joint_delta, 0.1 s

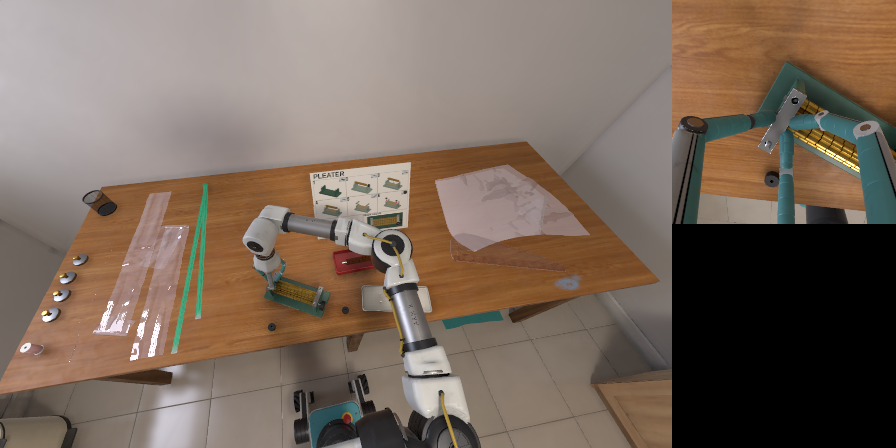R joints 106 8 -97 72 -78 83 4, 565 137 887, -2 9 -100, -50 -86 -7, 13, tips 0 -16 200, 8 8 198, -8 8 198. Torso joints 250. Camera 164 -18 1763, 57 -12 -82, -20 -98 0

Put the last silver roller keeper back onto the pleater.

R499499499499499499500487t500500500i500499500m500499500
